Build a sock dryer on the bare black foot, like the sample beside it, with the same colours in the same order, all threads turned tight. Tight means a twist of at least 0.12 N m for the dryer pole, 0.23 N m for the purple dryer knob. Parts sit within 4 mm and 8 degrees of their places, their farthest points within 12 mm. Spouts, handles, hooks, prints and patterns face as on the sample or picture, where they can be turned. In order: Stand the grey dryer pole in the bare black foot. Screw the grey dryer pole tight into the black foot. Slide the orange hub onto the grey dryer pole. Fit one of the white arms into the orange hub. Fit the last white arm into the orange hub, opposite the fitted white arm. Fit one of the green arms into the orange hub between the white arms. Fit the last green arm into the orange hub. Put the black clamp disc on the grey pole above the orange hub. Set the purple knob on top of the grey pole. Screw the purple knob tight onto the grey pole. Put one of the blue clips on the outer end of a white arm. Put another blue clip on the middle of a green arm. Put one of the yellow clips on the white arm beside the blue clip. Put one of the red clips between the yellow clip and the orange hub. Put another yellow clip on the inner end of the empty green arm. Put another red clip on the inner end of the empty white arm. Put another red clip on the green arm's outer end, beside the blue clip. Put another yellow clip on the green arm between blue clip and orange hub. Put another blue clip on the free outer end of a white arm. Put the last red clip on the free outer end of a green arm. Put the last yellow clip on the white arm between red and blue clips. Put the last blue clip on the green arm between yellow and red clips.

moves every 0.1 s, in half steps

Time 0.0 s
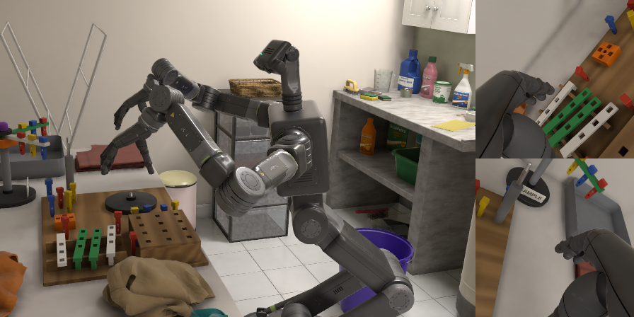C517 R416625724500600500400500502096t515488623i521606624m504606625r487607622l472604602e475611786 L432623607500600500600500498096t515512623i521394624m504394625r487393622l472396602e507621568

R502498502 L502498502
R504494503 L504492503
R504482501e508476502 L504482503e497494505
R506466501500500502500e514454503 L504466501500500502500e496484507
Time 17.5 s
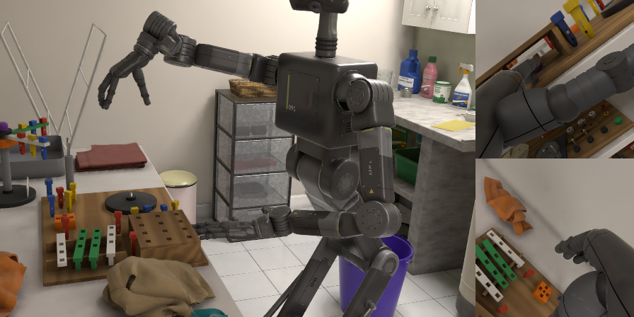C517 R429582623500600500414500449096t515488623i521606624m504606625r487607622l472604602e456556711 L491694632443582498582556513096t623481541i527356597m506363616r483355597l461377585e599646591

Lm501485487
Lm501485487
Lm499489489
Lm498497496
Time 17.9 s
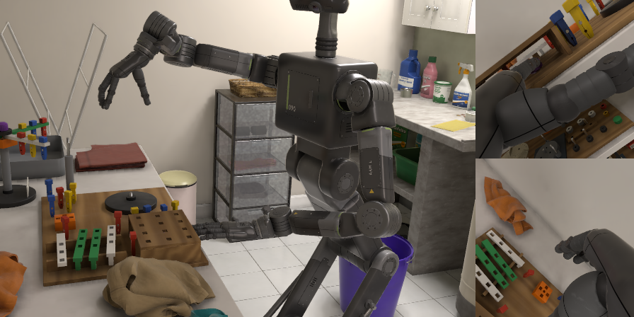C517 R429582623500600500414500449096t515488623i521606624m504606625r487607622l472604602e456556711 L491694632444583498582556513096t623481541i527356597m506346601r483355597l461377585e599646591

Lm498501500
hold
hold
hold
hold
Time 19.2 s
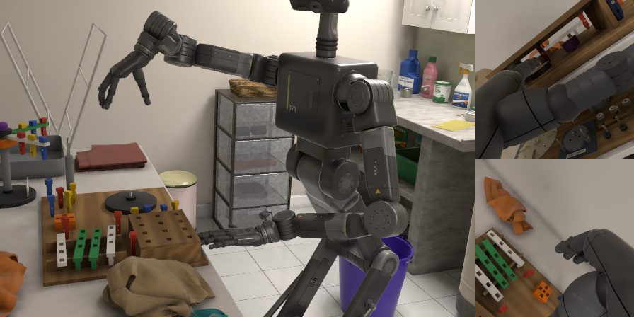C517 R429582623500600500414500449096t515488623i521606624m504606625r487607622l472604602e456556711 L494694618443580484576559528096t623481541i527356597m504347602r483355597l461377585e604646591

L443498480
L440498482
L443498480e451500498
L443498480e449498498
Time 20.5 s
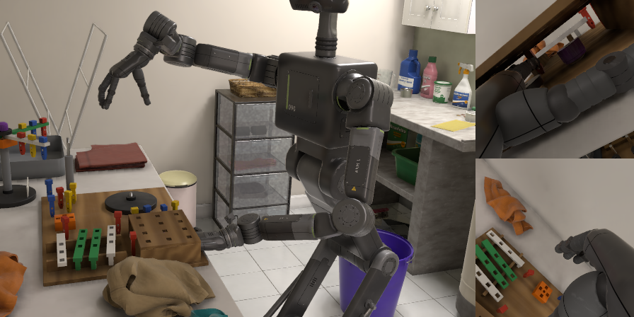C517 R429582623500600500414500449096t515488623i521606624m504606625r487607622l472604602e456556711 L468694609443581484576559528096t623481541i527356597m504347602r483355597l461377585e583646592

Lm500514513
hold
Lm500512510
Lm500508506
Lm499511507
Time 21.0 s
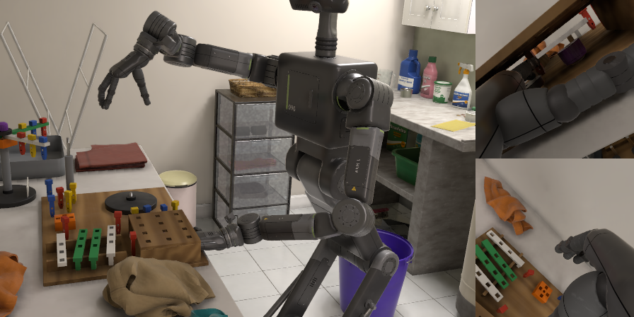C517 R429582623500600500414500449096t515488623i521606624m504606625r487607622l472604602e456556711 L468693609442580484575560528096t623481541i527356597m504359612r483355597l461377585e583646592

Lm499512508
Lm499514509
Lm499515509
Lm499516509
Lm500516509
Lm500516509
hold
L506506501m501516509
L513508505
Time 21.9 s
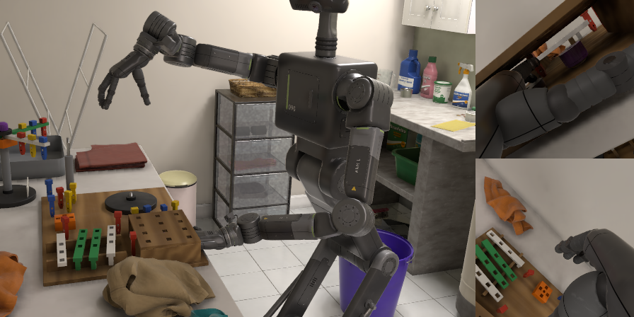C517 R429582623500600500414500449096t515488623i521606624m504606625r487607622l472604602e456556711 L467693609442580484575560527096t623481541i527356597m504362615r483355597l461377585e583646592

L525510509
L536512515m500515508
L543512521
L547514522
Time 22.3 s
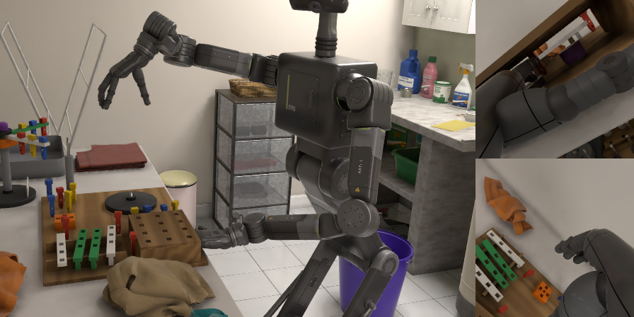C517 R429582623500600500414500449096t515488623i521606624m504606625r487607622l472604602e456556711 L472693611442580483575561527096t623481541i527356597m504361614r483355597l461377585e587647592

L548514524m499516509
L548514524503500495500
L548512524m500516510e529500500
L548512524m501516510e529500500
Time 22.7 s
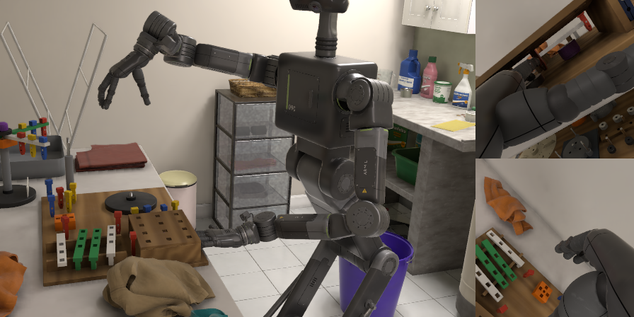C517 R429582623500600500414500449096t515488623i521606624m504606625r487607622l472604602e456556711 L480694615442580484575560528096t623481541i527356597m503359612r483355597l461377585e593647593

L548512524m502517510e528500502
L546510524m503517510
L541510521m504516510
L529510516m503517510
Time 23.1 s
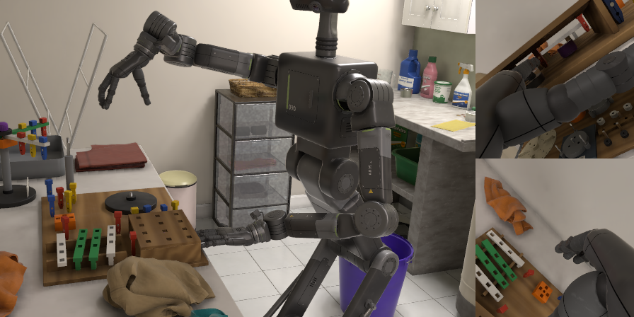C517 R429582623500600500414500449096t515488623i521606624m504606625r487607622l472604602e456556711 L488694618442580484575560528096t623481541i527356597m505358612r483355597l461377585e599647593

L518510512501500496500m502516510
Lm500516510
Lm499516510
Lm499516510
Lm500499500
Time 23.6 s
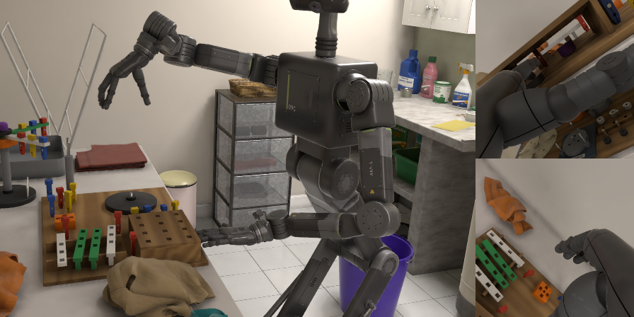C517 R429582623500600500414500449096t515488623i521606624m504606625r487607622l472604602e456556711 L489694619442580483575560528096t623481541i527356597m504358612r483355597l461377585e600647593

Lm501491493
Lm502488487
Lm503487485
Lm501493491
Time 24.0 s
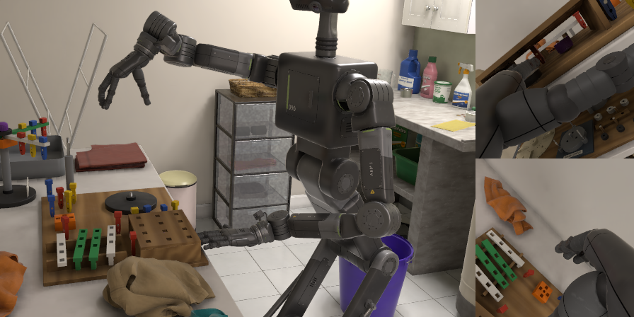C517 R429582623500600500414500449096t515488623i521606624m504606625r487607622l472604602e456556711 L490695620443581484576559528096t623481541i527356597m506344598r483355597l461377585e600647594

Lm499501502
Lm498503504
hold
Lm499499499
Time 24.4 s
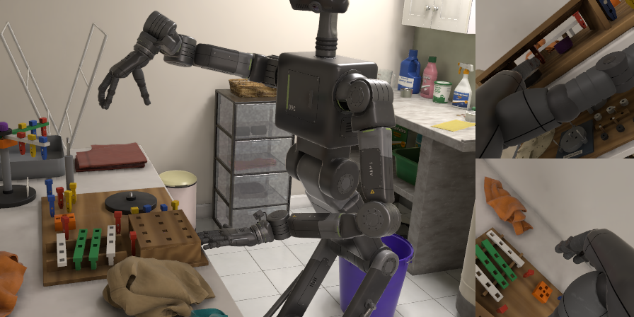C517 R429582623500600500414500449096t515488623i521606624m504606625r487607622l472604602e456556711 L490695620444581484576559528096t623481541i527356597m505346601r483355597l461377585e600647593

hold
hold
L521492506m500501500
L543484511
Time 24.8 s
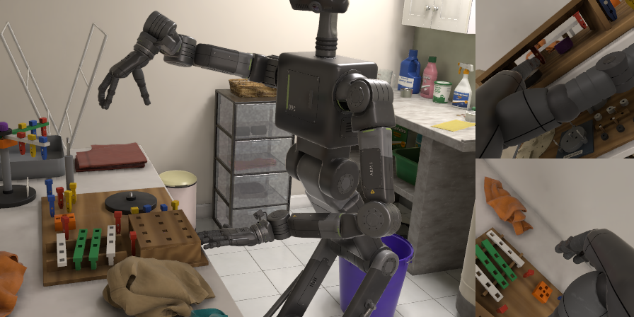C517 R429582623500600500414500449096t515488623i521606624m504606625r487607622l472604602e456556711 L491695620443581484576559528096t623481541i527356597m504345600r483355597l461377585e601647593

L560462504500502500500m500499499
L563438490500506498500m500497496e554468454
L555412470503506496500e550452433
L542398455506502493500m500499498e537444426
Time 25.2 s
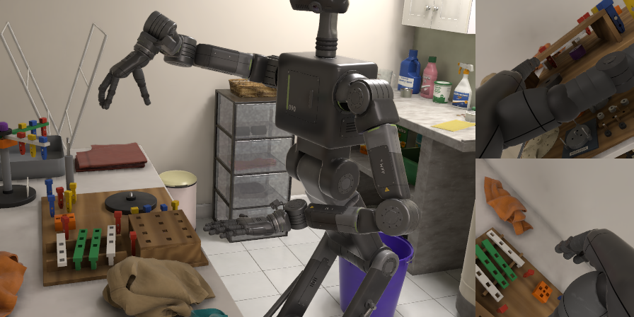C517 R429582623500600500414500449096t515488623i521606624m504606625r487607622l472604602e456556711 L503683618444582486578557526096t623481541i527356597m504346601r483355597l461377585e611641585

L515394446515488487500e508456440
L487402442522472480500m500497497e471482463
L446428452528456473500e413524505
L415456466527446467500m500498498e358552545
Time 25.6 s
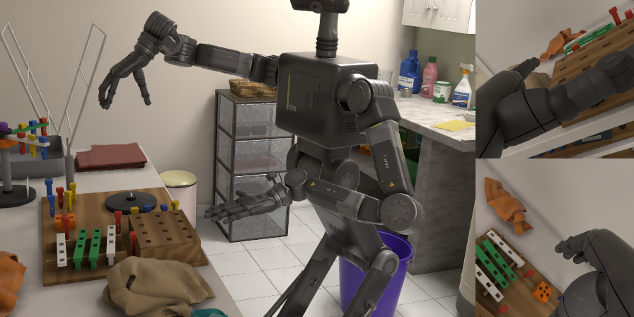C517 R429582623500600500414500449096t515488623i521606624m504606625r487607622l472604602e456556711 L502665607457590490577543547096t623481541i527356597m504345600r483355597l461377585e606637578

L392472490518454463500m500502502e319548565
L388474510508470461500e314522564
L411474525500494469500m500499498e357496542
L443478529496510481500m500495494
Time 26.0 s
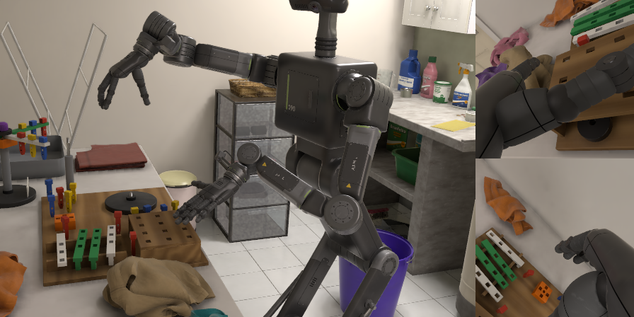C517 R429582623500600500414500449096t515488623i521606624m504606625r487607622l472604602e456556711 L483661607481598490572520567096t623481541i527356597m504349605r483355597l461377585e573643589

L476488518496512491500
Lm500497496
Lm500501500
Lm500502502
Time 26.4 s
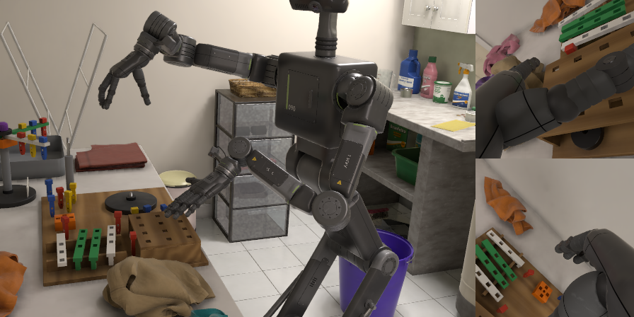C517 R429582623500600500414500449096t515488623i521606624m504606625r487607622l472604602e456556712 L479659610487599489577517562096t623481541i527356597m504345600r483355597l461377585e568641590

Lm500502502
hold
hold
Lt497507514i500505505m500503503r500502502
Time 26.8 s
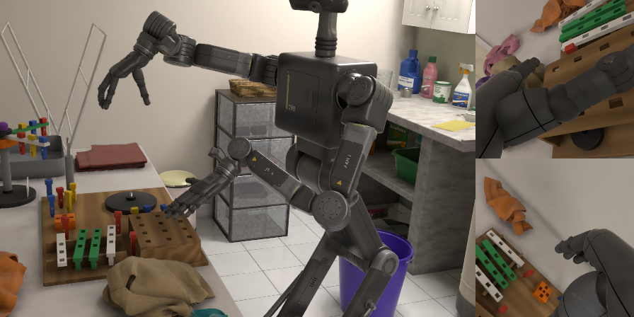C517 R429582623500600500414500449096t515488623i521606624m504606625r487607622l472604602e456556711 L478659610487599489577517562096t623481541i527356597m504346602r483355597l461377585e568641590

Lt481520543i499512512m501513512r501523517l502508508
Lt455527561i498526521m501525518r504574518l508539520
Lt428523559i498527519m502537518r507597482l515574502
Lt415510538m501533511r506571453l514571469
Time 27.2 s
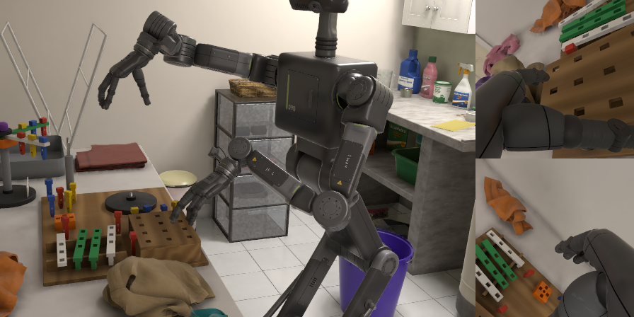C517 R429582623500600500414500449096t515488623i521606624m504606625r487607622l472604602e456556711 L479659610487599489577517562096t577511606i525381618m506374621r487433613l473422604e568641590

Li499513506r503527455l506540457
Ll506509475
Lt490499500r500500493l503499491
Ll501499496
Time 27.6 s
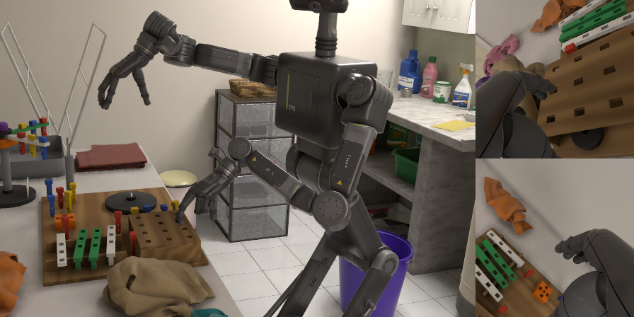C517 R429582623500600500414500449096t515488623i521606624m504606625r487607622l472604602e456556711 L479659610487599489577517562096t518512623i524393624m506394625r490460568l478462563e568641590

Ll501500498
Ll501500499
L502498502
hold
hold
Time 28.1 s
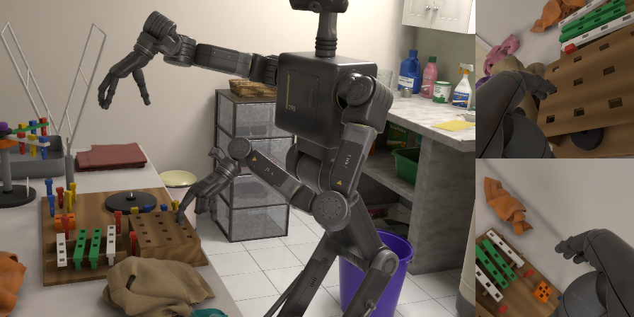C517 R429582623500600500414500449096t515488623i521606624m504606625r487607622l472604602e456556711 L478659610487599489577517562096t516512623i524394624m506394625r490460566l479461560e568641590

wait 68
Lt507499501i497498500m498495500r500505500l502503501
Lt518502499i499485493m498483495r500501506l501500506
Lt518502499i501491496m499482495r499498509l500498508
Lt517502498i502493497m500483493r499498510l498499508
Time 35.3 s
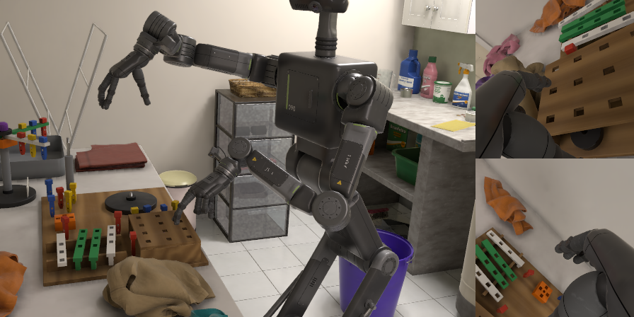C517 R429582623500600500414500449096t515488623i521606624m504606625r487607622l472604602e456556711 L478659610487599489577517562096t534514622i523383619m504376621r489460574l479461567e568641590

Lt516500497i502493496m500483491r499497510l498498508
Lt518500496m500484491r499496510l499497508
Lt517500495i501493496m500489493r499495510l499496508
Lt516499495i501494496m500492495r500494509l499495508
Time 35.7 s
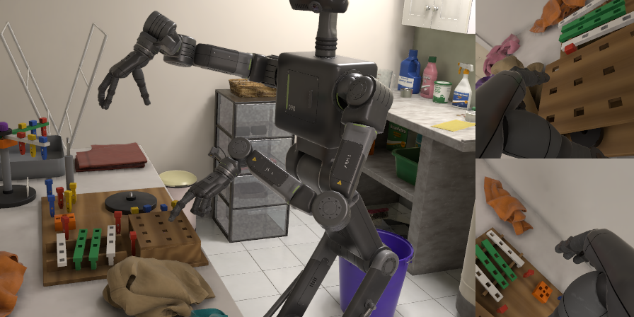C517 R429582623500600500414500449096t515488623i521606624m504606625r487607622l472604602e456556711 L478659610487599489577517562096t553514618i525376615m504359611r488457586l477459576e568641590

Lt517498493i500494495m500494496r500493509l500494508
Lt517498492i500494495m500495496r500492509l500493507
Lt516498492i500494495m500495496r500491508l500492507
Lt514497492i501494495m500496497r500490508l499492506
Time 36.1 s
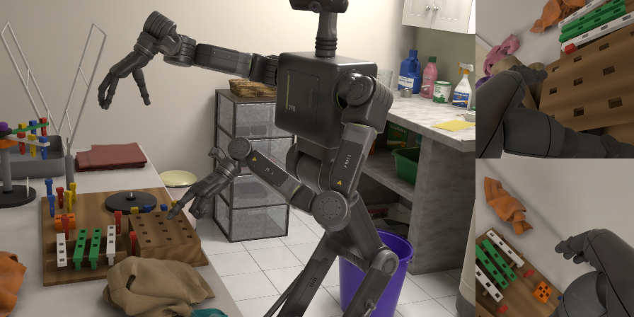C517 R429582623500600500414500449096t515488623i521606624m504606625r487607622l472604602e456556711 L478659610487599489577517562096t577511607i525371612m504350605r488445599l477449587e568641590

Lt514496491i501494495m500496497r500489507l499491506
L514498503497506504500t513496491i501494495m500497498r499488506l499490505
L537496510490516508500t514496488i501494494m500498498r499488506l499490505
L567510520481526523500t513495487i501494494r499487505l499489504
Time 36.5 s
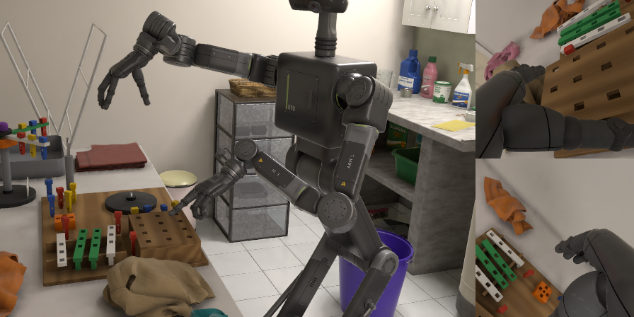C517 R429582623500600500414500449096t515488623i521606624m504606625r487607622l472604602e456556711 L483659611482597486580523555096t595505593i526366607m504347602r488430608l475436595e571642588

L592532527476534540500t513494487i500494495r499486504l498489503e646500454
L610560532476536548500t510495488i500494494r499486503l498488502e672488457
L612582531481532543500t508496489i500495494r499485502l498488501e661478471
L599594526488524530500t509494487i501495494r499485500l498488500e622480490
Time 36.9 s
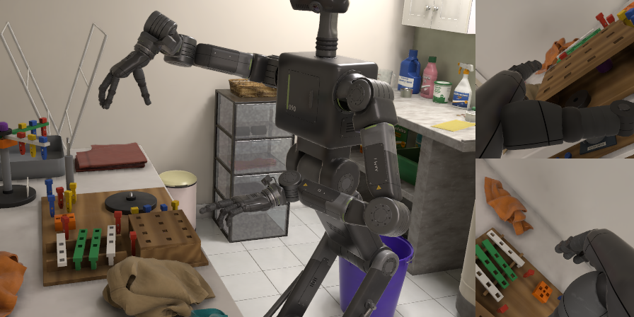C517 R429582623500600500414500449096t515488623i521606624m504606625r487607622l472604602e456556711 L502671616450584479578554531096t609499577i526360600m504346602r486410612l473420597e602640581

L574596519494516519500t508494486r499485499l497488499e579486502
L541586508498510512500t508493485r499485498l496487498
L508570500t507493485r499487498l497488498
L493548496500502502500t506493485r500490499l498491499
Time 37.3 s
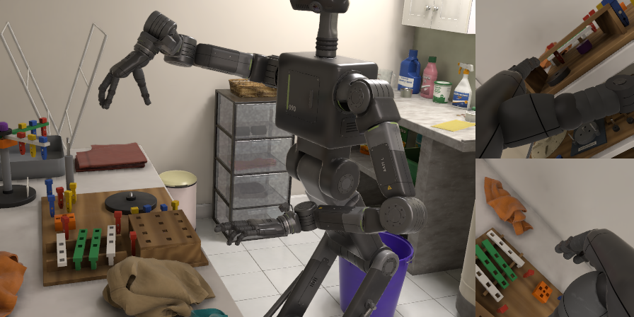C517 R429582623500600500414500449096t515488623i521606624m504606625r487607622l472604602e456556711 L509687617443580481576560526096t619490557i527357597m504346602r485392610l469404595e612639582

L492522498t505492484r500492499l498493499
Lt503493487r500494500l498494499
Lr499494500l499495499
L500496500r499495500l499495500
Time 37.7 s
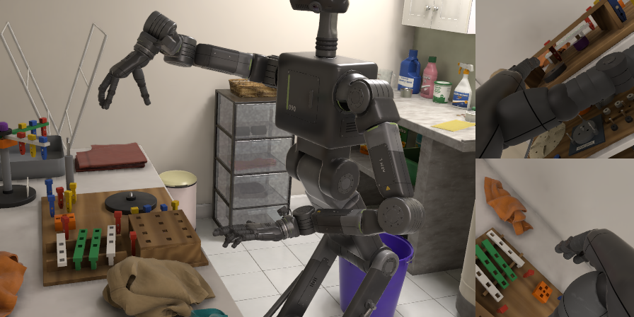C517 R429582623500600500414500449096t515488623i521606624m504606625r487607622l472604602e456556711 L508689617443580481576560525096t623482543i527357597m504346602r485384610l467397594e611640583

Lr500495499l499496500
Lr500494499l499496499
Lr500495499l499495498
Lr499495499l499495498
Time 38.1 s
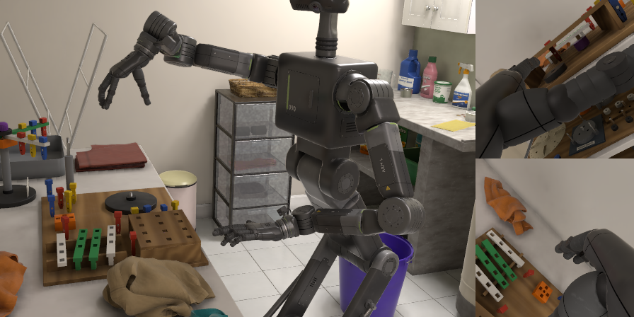C517 R429582623500600500414500449096t515488623i521606624m504606625r487607622l472604602e456556711 L508689617443580481576560525096t623481542i527357597m504346602r484376609l466390593e611640583

Lr499495499l499496499
Lr500495499l499496499
Lr500495498l498496498
Lr500495498l498495497
Lr499495497l498495497
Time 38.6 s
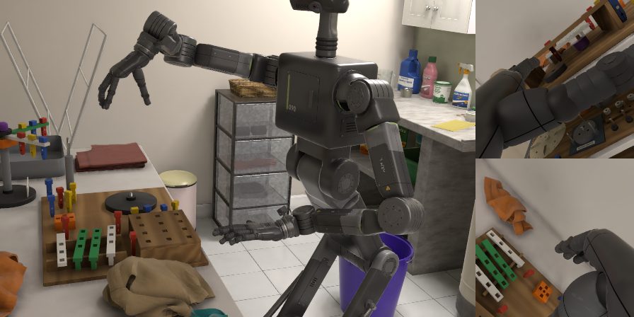C517 R429582623500600500414500449096t515488623i521606624m504606625r487607622l472604602e456556711 L508689617443580481576560525096t623481542i527357597m504346602r484368606l464383590e611640583

Lr499495497l499496497
Lr500495497l499496496
Lr500496498
Lr500496498l499498498
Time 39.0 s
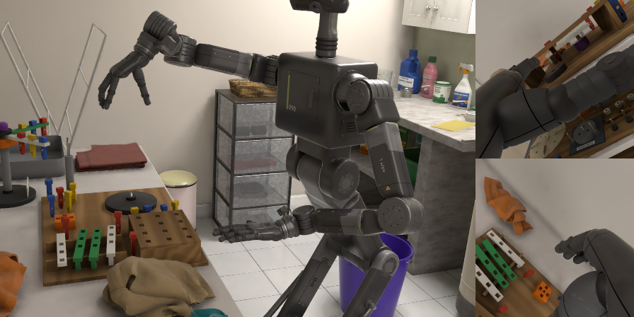C517 R429582623500600500414500449096t515488623i521606624m504606625r487607622l472604602e456556711 L508689617443580481576560525096t623481542i527357597m504346602r483360602l462377585e611640583

Lr500496497
Lr499495496
L500500502t500499500r500497497
L487502514
L474504527500502500500r500499498
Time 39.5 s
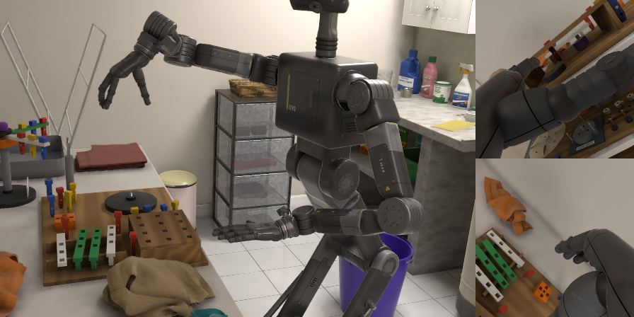C517 R429582623500600500414500449096t515488623i521606624m504606625r487607622l472604602e456556711 L507689618443580481576560525096t623481542i527357597m504346602r483356598l462377585e610640584

L461506539498504502500r500500499
L459508543498506502500e458522526
L456508546
L456508544500504500500r500501501
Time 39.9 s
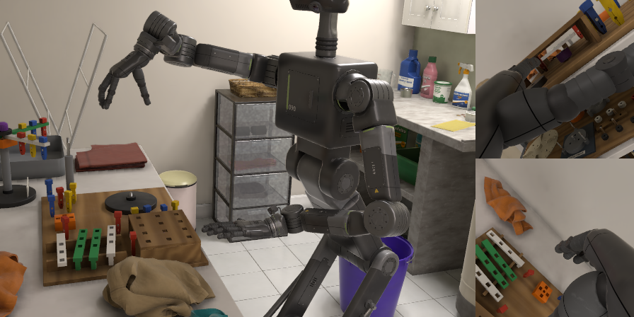C517 R429582623500600500414500449096t515488623i521606624m504606625r487607622l472604602e456556711 L500691625442579482576561522096t623481542i527357597m504346602r483356597l462377585e602645589

L454508544500506502500r500501502
L454506538500506502500
L449504520r499500500
L447500501r500499499
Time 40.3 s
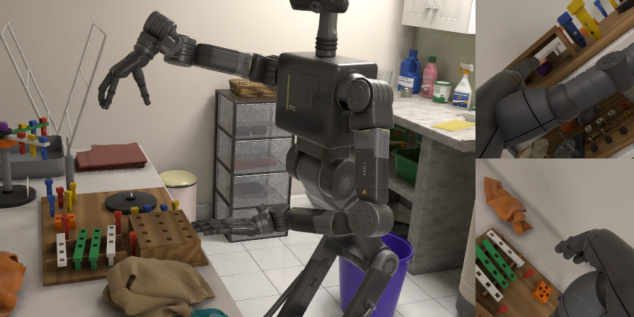C517 R429582623500600500414500449096t515488623i521606624m504606625r487607622l472604602e456556711 L490693633441579484576562520096t623481542i527357597m504346602r483356599l462377585e594649596

L444498487e455500499
L445498481e454496495
L447498481
L452498484
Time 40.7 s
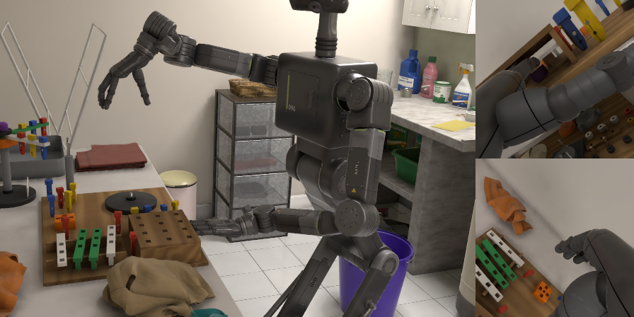C517 R429582623500600500414500449096t515488623i521606624m504606625r487607622l472604602e456556711 L477693630441579484576562520096t623481542i527357597m504346602r483355598l462377585e585648596

L462498486
L467496489
L472496488
L472498488
